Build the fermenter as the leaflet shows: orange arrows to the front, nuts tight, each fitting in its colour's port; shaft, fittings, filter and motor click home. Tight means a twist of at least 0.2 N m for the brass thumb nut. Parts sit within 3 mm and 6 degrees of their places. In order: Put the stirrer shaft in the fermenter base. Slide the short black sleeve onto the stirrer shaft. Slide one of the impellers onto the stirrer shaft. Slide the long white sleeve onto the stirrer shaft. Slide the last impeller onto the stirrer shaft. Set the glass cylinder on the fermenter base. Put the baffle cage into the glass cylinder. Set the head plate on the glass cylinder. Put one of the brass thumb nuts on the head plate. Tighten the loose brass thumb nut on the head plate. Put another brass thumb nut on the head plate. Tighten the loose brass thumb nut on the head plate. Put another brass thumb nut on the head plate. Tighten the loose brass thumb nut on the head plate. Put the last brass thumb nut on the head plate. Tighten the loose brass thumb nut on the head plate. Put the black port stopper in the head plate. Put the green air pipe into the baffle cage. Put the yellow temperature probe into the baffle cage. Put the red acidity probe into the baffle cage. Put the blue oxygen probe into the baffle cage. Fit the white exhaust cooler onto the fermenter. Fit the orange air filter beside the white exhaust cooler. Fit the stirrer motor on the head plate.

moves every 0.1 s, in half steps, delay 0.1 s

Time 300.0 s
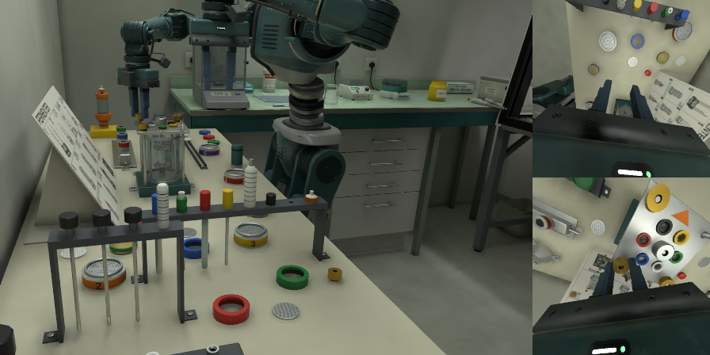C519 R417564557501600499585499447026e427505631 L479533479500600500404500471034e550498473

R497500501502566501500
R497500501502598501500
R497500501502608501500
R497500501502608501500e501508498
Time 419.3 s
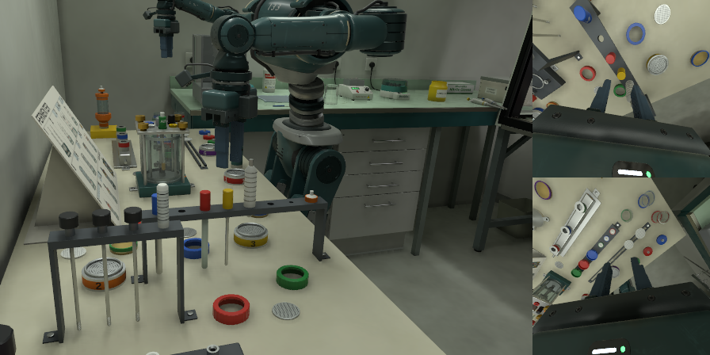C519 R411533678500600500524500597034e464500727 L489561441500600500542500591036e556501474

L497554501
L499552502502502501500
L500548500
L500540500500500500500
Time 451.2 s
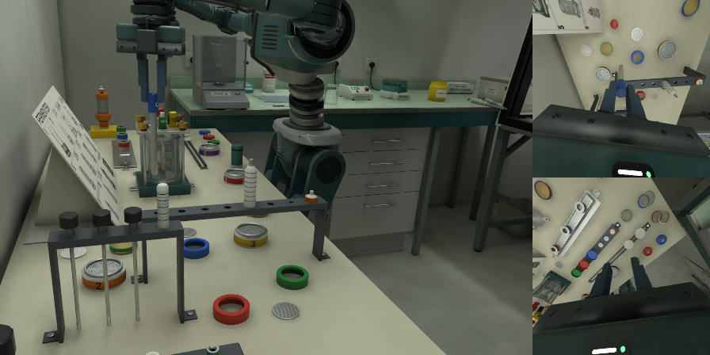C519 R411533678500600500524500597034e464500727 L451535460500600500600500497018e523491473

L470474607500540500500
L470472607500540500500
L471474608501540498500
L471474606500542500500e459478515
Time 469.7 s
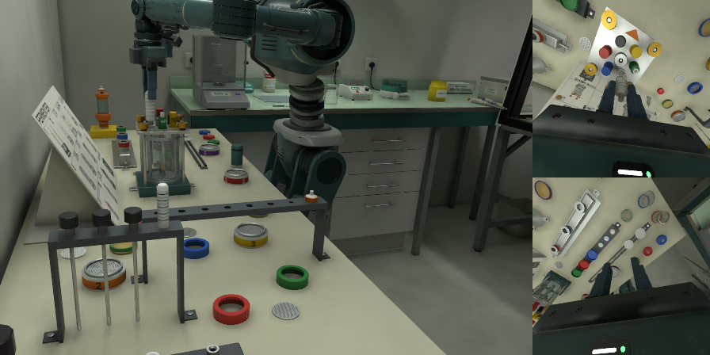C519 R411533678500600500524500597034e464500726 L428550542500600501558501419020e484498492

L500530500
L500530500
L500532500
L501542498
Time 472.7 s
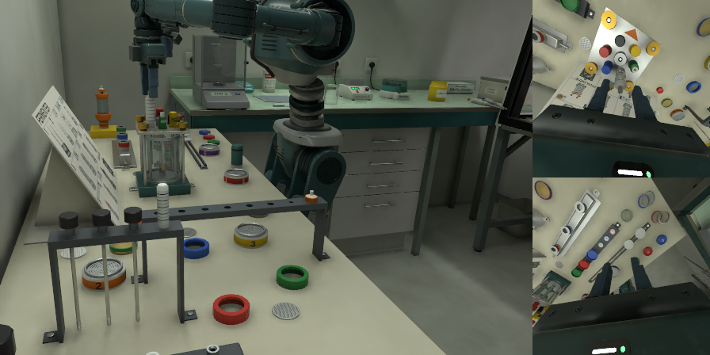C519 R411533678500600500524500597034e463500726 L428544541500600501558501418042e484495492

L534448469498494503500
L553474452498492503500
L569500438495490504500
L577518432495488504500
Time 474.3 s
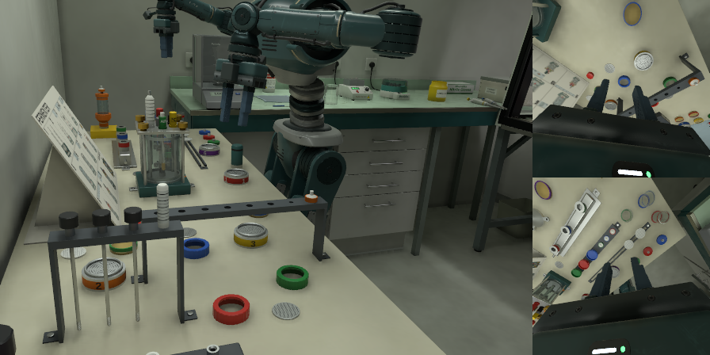C519 R411533678500600500524500597034e463501726 L490554488489598486581501441042e569502479

L581526429494488503500e599508560
L581524429494488503500e588502563
L581526429494488503500e576502563
L578528430494488503500e569502561
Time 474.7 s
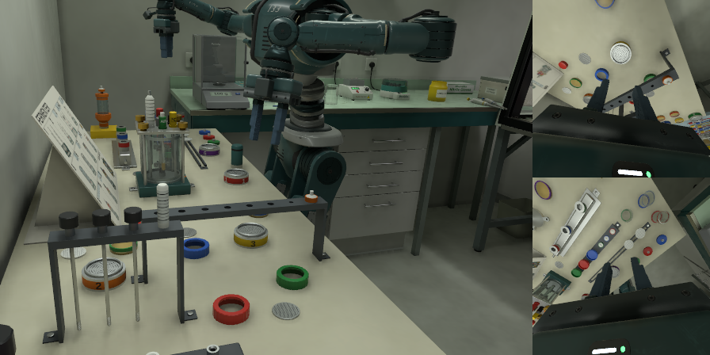C519 R411533678500600500524500597034e464500726 L508560473488597481586501449042e589503492

L577526432494488503500e554502557
L573524434492488502500e545498550
L563520444495490501500e531502539
L550520458496492500500
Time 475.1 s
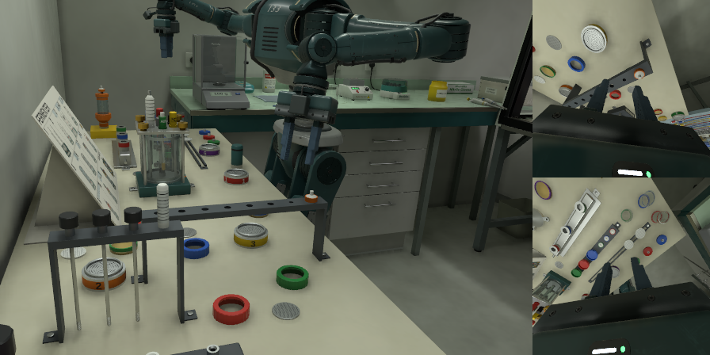C519 R411533678500600500524500597034e463500726 L524565459488596475590500456042e598504502

L529520475497496501500
L514522487
L505512496
hold
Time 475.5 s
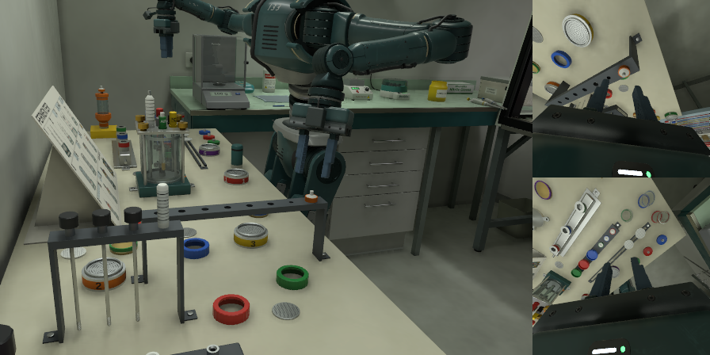C519 R411533678500600500524500597034e464500727 L528569456488596474591500458042e600504504

L500500500
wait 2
L501516498499498502500
L502532497
L502540497
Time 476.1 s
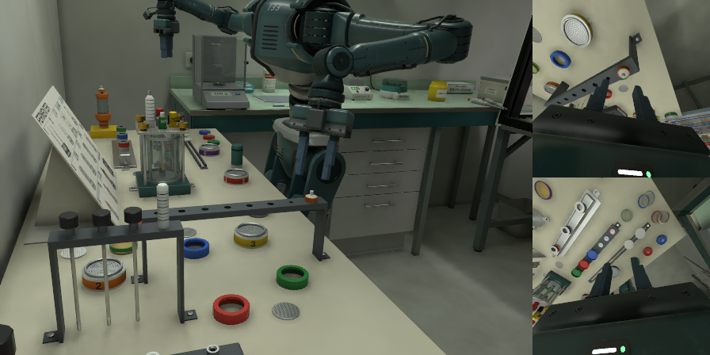C519 R411533678500600500524500597034e464500727 L528571455487595473591500458042e599504504

L501538498
L500532500
L500522500e498506496
L500512500e498510499
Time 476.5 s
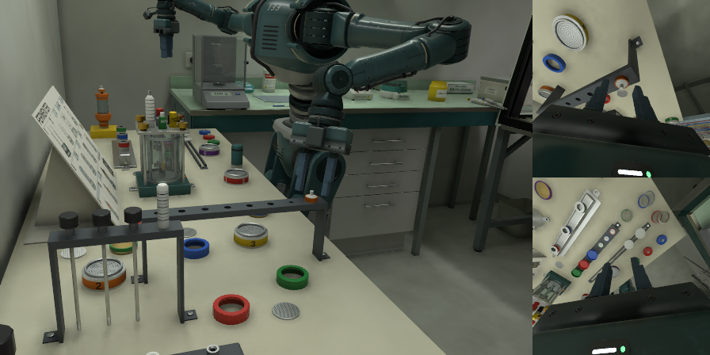C519 R411533678500600500524500597034e464500726 L528579455487595473591500458042e598504502

hold
hold
hold
hold
L500500500500500500460
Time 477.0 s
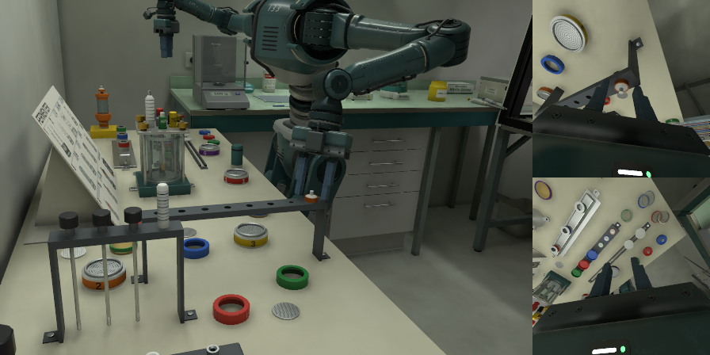C519 R411533678500600500524500597034e464500726 L528580455487595473591500459042e598505503

L500500500500500500460
L500500500500500500460
L500500500500500500466
hold
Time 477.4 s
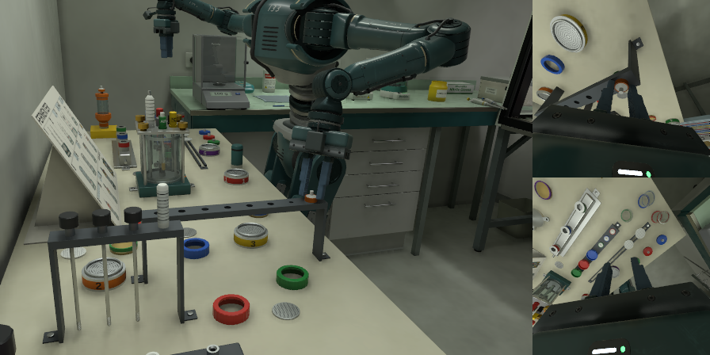C519 R411533678500600500524500597034e464500726 L528580455487595473591500459023e598505503

hold
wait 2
L500482500
L497466501
L481466505500504500500
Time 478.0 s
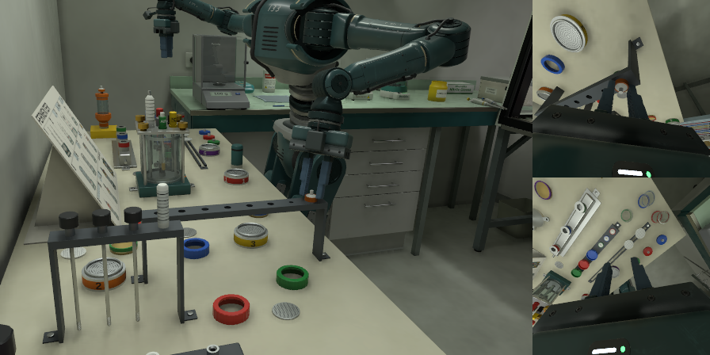C519 R411533678500600500524500597034e464500726 L528577455487595473591500459023e599504503

L458476508500508500500
L429480514500514500500
L407480520500520500500e447506444
L395478524500524500500e437508438
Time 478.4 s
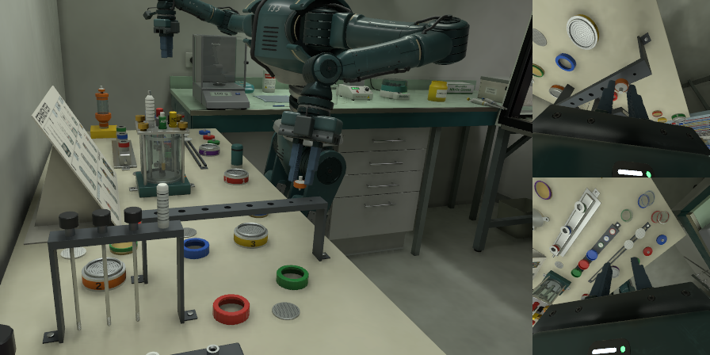C519 R411533678500600500524500597034e464500726 L517572457485596474588500452023e592504495

L393478525500524500500
L397478530500524500500
L398476535500524500500
L401476542499524502500
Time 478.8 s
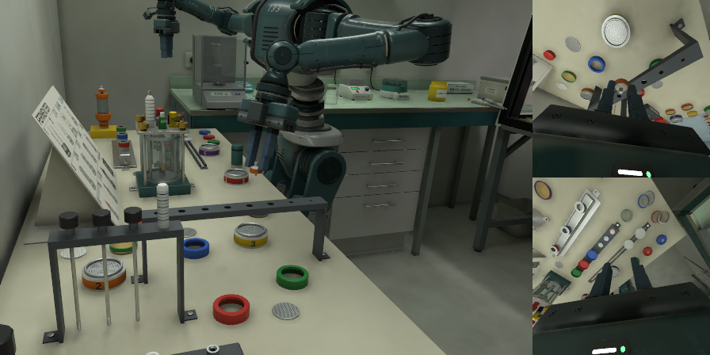C519 R411533678500600500524500597034e463501726 L495567463482596477578500437023e576504483

L404476548500524500500
L408474555500524500500
L409474560500526500500
L415474566502526501500
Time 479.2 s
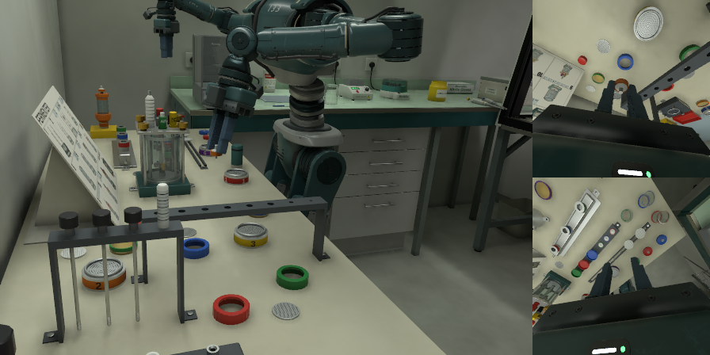C519 R411533678500600500524500597034e463500726 L475562473478596480565499424023e558502475

L421476572502526501500
L427476578499526502500e414486489
L432476585500526500500e411480494
L439474589500526500500
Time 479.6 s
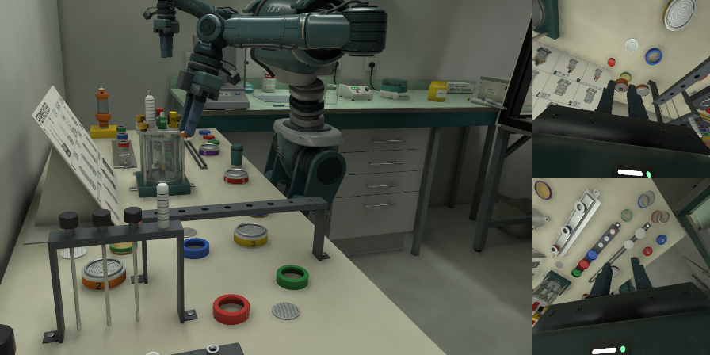C519 R411533678500600500524500597034e464500726 L458556489474595485549500413023e539499472

L445474590500524500500
L451476596500524500500
L454478598500524500500
L462478601502524501500e415478522
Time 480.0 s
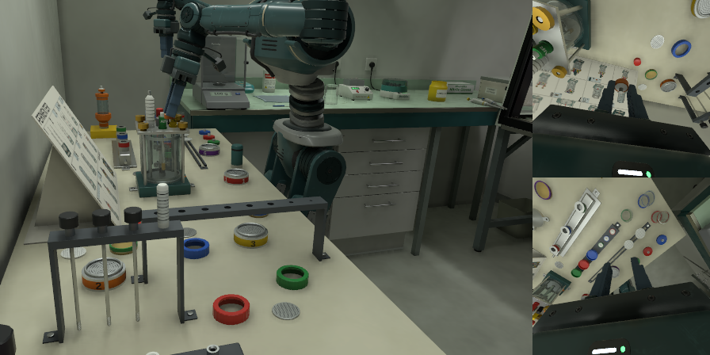C519 R411533678500600500524500597034e464500726 L446551509472596490533499406023e520496473

L466478601502524501500
L471478597502522501500
L474482589500520500500
L478486573500516500500
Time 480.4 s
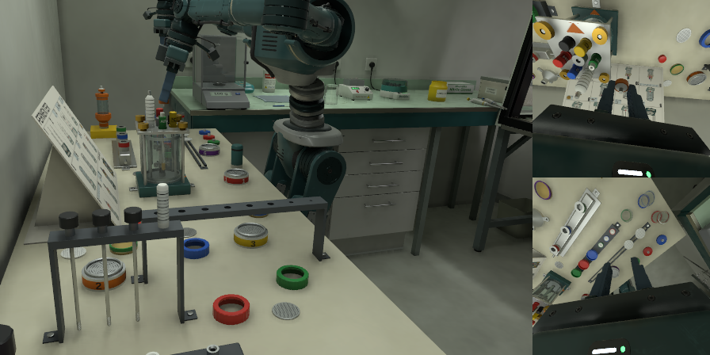C519 R411533678500600500524500597034e463501726 L439547530471596495517500401023e504492479

L486492556500512500500
L492504533
L496516514502504501500
L498514503
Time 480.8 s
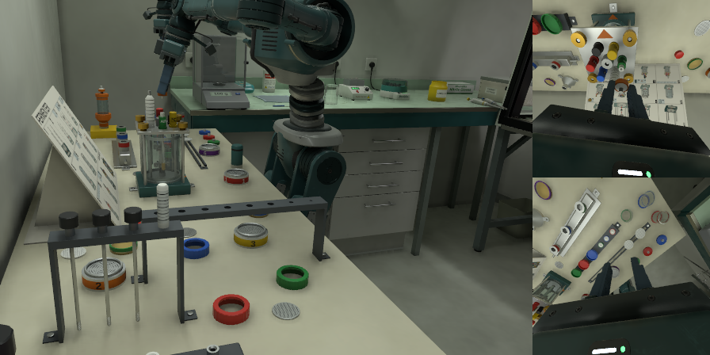C519 R411533678500600500524500597034e463501726 L436546540471596497510499400023e497492483

hold
hold
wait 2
L501522498499500497500
L501542498500500496500
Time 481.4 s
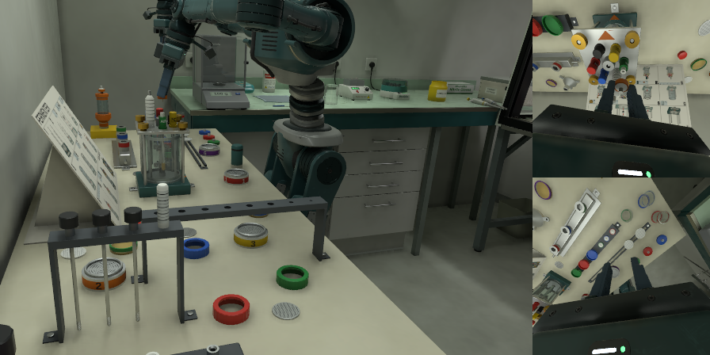C519 R411533678500600500524500597034e463501726 L436548540470595497509500400023e497493483

L501544498
L500532500501500498500e497508501
L500518500
hold
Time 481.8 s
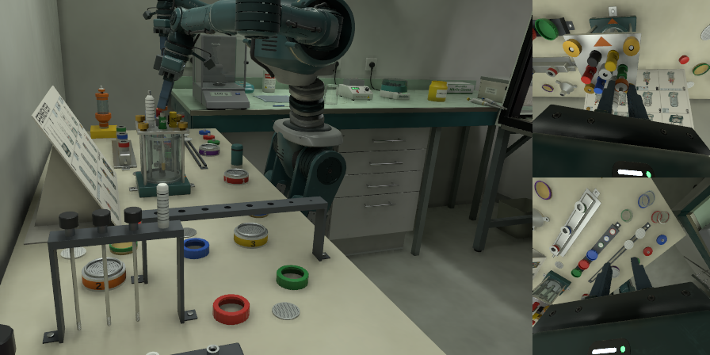C519 R411533678500600500524500597034e464500726 L436556540473596498509500400023e497496483

hold
hold
L502512501
L500524500
L500536500
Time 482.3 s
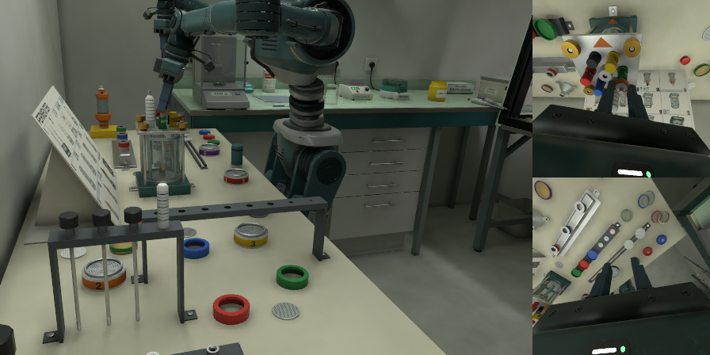C519 R411533678500600500524500597034e464500726 L436556540471596497509500400023e497496483

L500546500
L503546499
hold
hold
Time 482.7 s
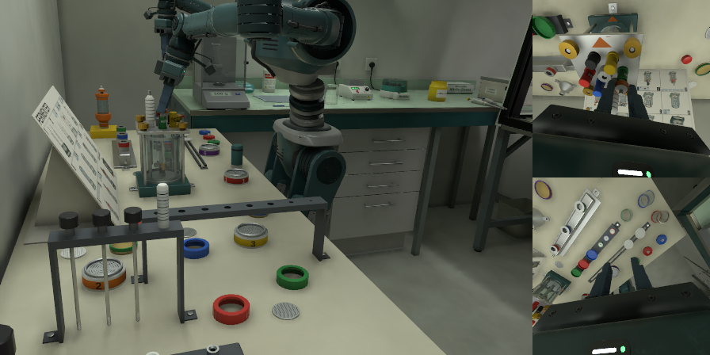C519 R412533678500600500524500597034e464500726 L436558540470595497509500400023e497497483

hold
L502526501
L502514501
L502506501
L502498501
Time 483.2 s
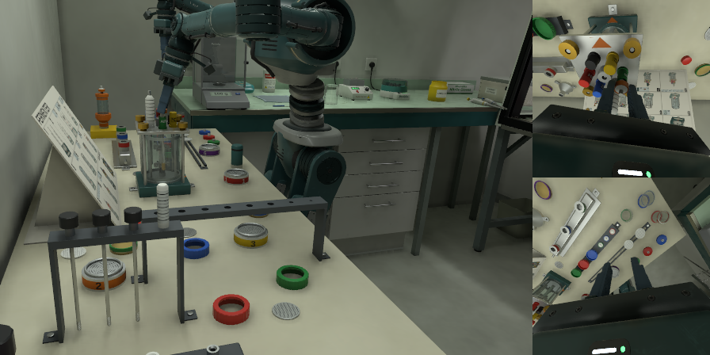C519 R411533678500600500524500597034e464500726 L436558540472596497509500400023e497497483

hold
L502496501
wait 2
L502498501501500498510
L502500501501500498506
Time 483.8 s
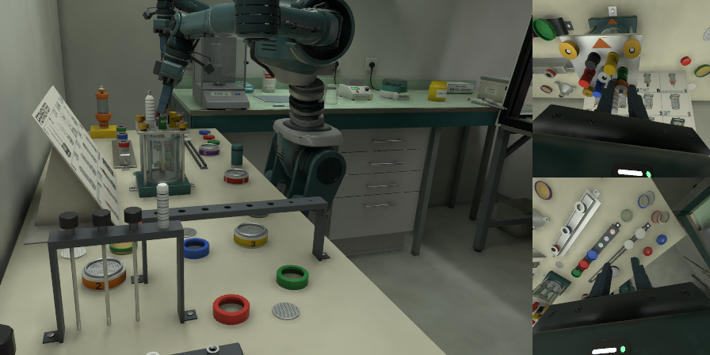C519 R411533678500600500524500597034e464500726 L436558540472596498509500400023e497497483

hold
hold
hold
L500474500500500500526
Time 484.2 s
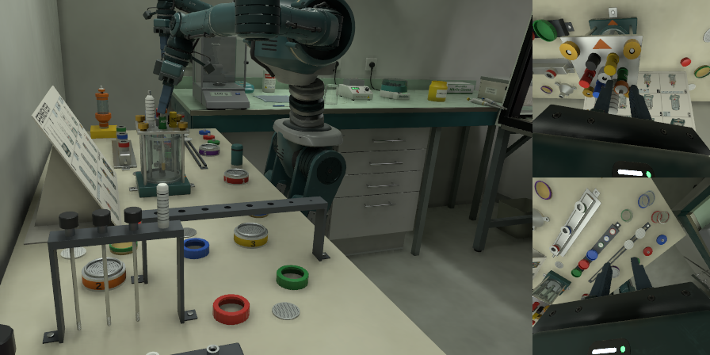C519 R411533678500600500524500597034e464500726 L436558540473596498509500400029e497497483

L502448501
L508440507498502499500
L514454520499506497500
L527480541499514495500e483480513
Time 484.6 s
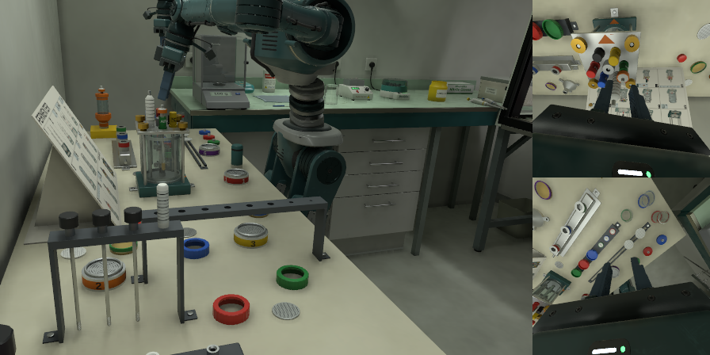C519 R411533678500600500524500597034e464500726 L437547542474596498507500400029e497492483

L541506561500522493500e477488516
L553530575499528490500
L559542581499528490500
L560548584499528490500
